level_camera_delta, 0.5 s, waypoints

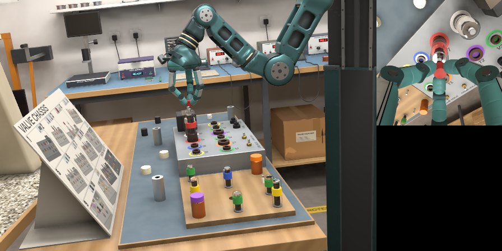R -25 264 1256, 0 100 0, 94 0 34, 12, tips 0 -13 152, 13 8 151, -13 7 152. Base. Camera 452, -3 26 96, 99 10 0

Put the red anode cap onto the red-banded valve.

R498505501500500500488t500508496i489494495m511495494 B500500500
